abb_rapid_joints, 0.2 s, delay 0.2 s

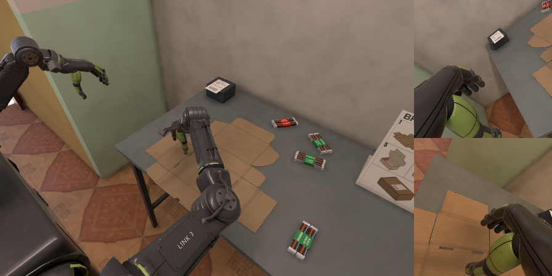R joints 69 0 -68 61 72 -63 -17, 543 128 103, -1 -2 -100, 34 94 -2, 71, tips 15 7 126, 21 91 126, 4 94 125, -12 92 122, -27 94 107. L joints 7 70 27 119 72 -85 19, 423 425 285, 16 -4 -99, -99 1 -16, 76, tips 15 -1 124, 21 -93 125, 4 -92 125, -12 -91 122, -28 -93 108. Torso joints 398. Base. Camera 118 -364 759, 55 47 -70, 65 -76 0
T_ROB_R: MoveAbsJ [69.4,0.3,-68.0,61.0,71.7,-63.0,-17.4], vmax, fine, tool0;
T_ROB_R: g_MoveTo 71.0;
T_ROB_R: Set_thumb [15.4,6.7,125.7];
T_ROB_R: Set_index [21.0,91.4,126.4];
T_ROB_R: Set_middle [4.1,93.8,125.5];
T_ROB_R: Set_ring [-12.3,92.1,121.6];
T_ROB_R: Set_little [-27.4,93.6,107.5];
T_ROB_L: MoveAbsJ [7.4,69.7,26.8,118.6,71.7,-85.1,18.8], vmax, fine, tool0;
T_ROB_L: g_MoveTo 76.2;
T_ROB_L: Set_thumb [15.3,-1.2,124.4];
T_ROB_L: Set_index [21.0,-92.8,125.5];
T_ROB_L: Set_middle [4.1,-92.1,125.5];
T_ROB_L: Set_ring [-12.4,-91.0,121.5];
T_ROB_L: Set_little [-27.5,-92.7,108.0];
Set_torso [398.2];
Set_base [0.0,0.0,0.0];

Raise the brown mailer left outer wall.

T_ROB_R: MoveAbsJ [67.0,-0.1,-68.6,59.5,70.7,-60.7,-19.0], vmax, fine, tool0;
T_ROB_R: g_MoveTo 63.4;
T_ROB_R: Set_thumb [15.4,7.1,124.3];
T_ROB_R: Set_index [21.0,86.3,125.8];
T_ROB_R: Set_middle [4.2,84.9,125.6];
T_ROB_R: Set_ring [-12.3,85.8,121.6];
T_ROB_R: Set_little [-27.2,87.0,109.7];
T_ROB_L: MoveAbsJ [4.9,63.7,21.8,120.5,63.1,-77.3,19.5], vmax, fine, tool0;
T_ROB_L: g_MoveTo 62.5;
T_ROB_L: Set_thumb [15.3,-7.9,124.6];
T_ROB_L: Set_index [21.0,-84.5,125.4];
T_ROB_L: Set_middle [4.2,-83.8,125.5];
T_ROB_L: Set_ring [-12.4,-84.7,121.5];
T_ROB_L: Set_little [-27.5,-86.5,109.4];
Set_base [-0.2,0.1,0.0];
